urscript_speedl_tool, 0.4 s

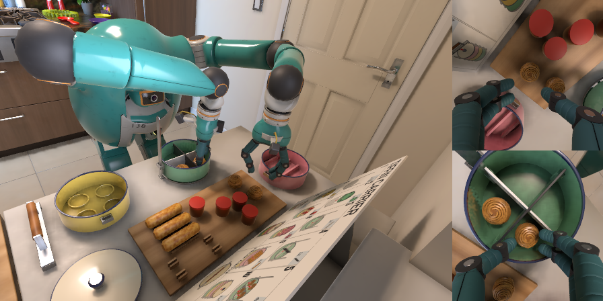R -25 423 566, -8 99 12, 6 -12 99, 31, tips 0 -25 146, 12 24 146, -12 23 147. L 142 387 479, 1 100 0, -99 1 15, 37, tips 0 28 145, 12 -27 147, -12 -26 147. Camera 1283, 7 57 82, 99 -12 0

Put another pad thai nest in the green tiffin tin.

speedl(in_tool([0.040, -0.058, -0.108, 0.05, -0.02, 0.05]), a=5) # right
rq_move(189) # right
set_thumb([0.000, -0.002, 0.000]) # right
set_index([0.000, 0.000, 0.000]) # right
set_middle([0.000, 0.000, 0.000]) # right
speedl(in_tool([0.010, 0.009, 0.013, 0.00, 0.00, 0.00]), a=5) # left
rq_move(179) # left
set_thumb([0.000, 0.000, 0.000]) # left
set_index([0.000, 0.000, 0.000]) # left
set_middle([0.000, 0.000, 0.000]) # left
